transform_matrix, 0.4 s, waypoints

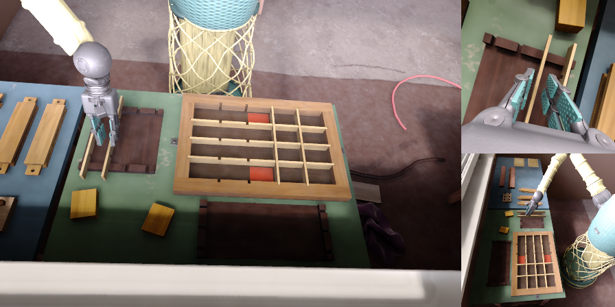R 646 -443 65, 35 -7 -93, -21 -98 0, 26. Camera 1185 -270 836, -48 19 -86, 21 97 10
matrix: 0.913 -0.212 0.350 0.646 -0.198 -0.977 -0.074 -0.443 0.358 -0.002 -0.934 0.065; gripper: 0.026

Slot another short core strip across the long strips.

matrix: 0.912 -0.212 0.350 0.646 -0.198 -0.977 -0.075 -0.443 0.358 -0.001 -0.934 0.046
